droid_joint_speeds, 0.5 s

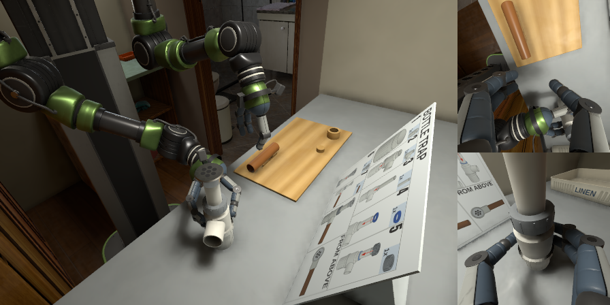R joints -58 13 50 -102 -37 -142, 519 113 86, 88 -34 -34, -36 -93 0, 49, tips 0 -32 144, 12 34 147, -12 35 146. L joints 16 -11 117 14 -75 157, 417 294 162, -11 0 -99, 98 -14 -11, 50, tips 0 34 146, 12 -33 147, -12 -33 147. Torso joints 768. Base. Camera 890 -50 544, -70 40 -59, 55 83 -10

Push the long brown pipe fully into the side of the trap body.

[0.00, 0.00, 0.00, 0.00, 0.00, 0.00, 0.72, 0.000, 0.000, 0.000, 0.000, 0.000, 0.000, 0.000, 0.000, 0.000, 0.41, -0.06, -0.34, -0.10, 0.39, 0.12, 0.60, 0.000, 0.000, 0.000, 0.000, 0.000, 0.000, 0.000, 0.000, 0.000, 0.000, 0.000, 0.000, 0.000]
